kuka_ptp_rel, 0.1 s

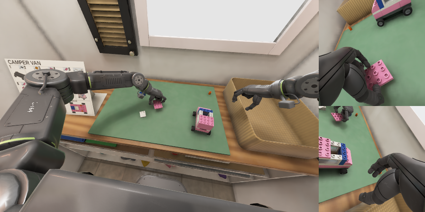R joints 123 80 -121 115 100 -52 -8, 473 -297 183, 1 0 -100, 76 65 0, 44, tips 12 11 105, 20 67 106, 6 67 105, -9 34 55, -18 33 50. L joints 87 39 -107 89 113 -40 -28, 529 83 46, -13 -4 -99, -38 92 1, 26, tips 13 -12 91, 13 -67 91, 6 -36 58, -8 -34 52, -17 -33 47. Torso joints 674. Base. Head 8 51. Camera 129 11 538, 62 9 -78, 15 -99 0

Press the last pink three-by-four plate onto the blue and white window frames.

R: PTP_REL {A1 -0.11, A2 0.01, A3 0.12, A4 -0.01, A5 -0.01, A6 -0.02, A7 0.00}
R: GRIP(43.7)
L: PTP_REL {A1 4.65, A2 -3.33, A3 -4.08, A4 3.02, A5 -7.50, A6 3.09, A7 16.17}
L: GRIP(11.5)
L: SET_thumb({thumb_x -0.3, thumb_y -0.9, thumb_z -0.4})
L: SET_index({index_x 0.3, index_y 1.1, index_z -0.1})
L: SET_ring({ring_x 0.0, ring_y 0.0, ring_z -1.0})
L: SET_little({little_x -0.4, little_y 0.5, little_z -1.4})
